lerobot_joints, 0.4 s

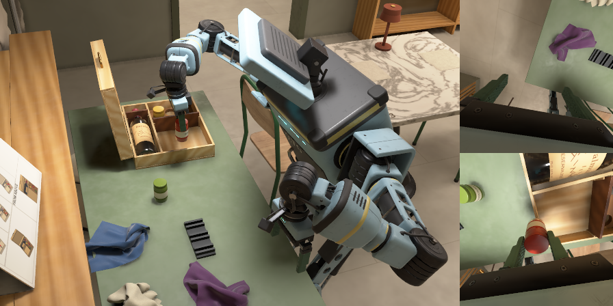R joints 144 71 -108 122 105 -93 58, 394 -337 174, -9 3 -100, -14 -99 -2, 44. L joints 127 72 -69 115 106 -115 47, 400 381 284, 0 0 -100, 0 -100 0, 110. Torso joints 390. Base. Camera 888 1020 1192, -35 -70 -62, -90 43 3
{"right_j1.pos": 144.0, "right_j2.pos": 71.2, "right_j3.pos": -108.4, "right_j4.pos": 122.2, "right_j5.pos": 105.3, "right_j6.pos": -93.0, "right_j7.pos": 57.9, "right_grip.pos": 40, "left_j1.pos": 127.3, "left_j2.pos": 72.4, "left_j3.pos": -68.7, "left_j4.pos": 114.8, "left_j5.pos": 106.3, "left_j6.pos": -115.4, "left_j7.pos": 46.7, "left_grip.pos": 100, "t1.pos": 389.8, "forward.pos": 0.0, "left.pos": 0.0, "turn_left.pos": 0.0}

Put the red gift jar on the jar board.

{"right_j1.pos": 143.9, "right_j2.pos": 82.1, "right_j3.pos": -106.4, "right_j4.pos": 116.9, "right_j5.pos": 101.2, "right_j6.pos": -99.8, "right_j7.pos": 43.2, "right_grip.pos": 31, "left_j1.pos": 127.2, "left_j2.pos": 72.4, "left_j3.pos": -68.8, "left_j4.pos": 114.8, "left_j5.pos": 106.2, "left_j6.pos": -115.3, "left_j7.pos": 46.7, "left_grip.pos": 100, "t1.pos": 390.0, "forward.pos": 0.1, "left.pos": 0.0, "turn_left.pos": 0.0}
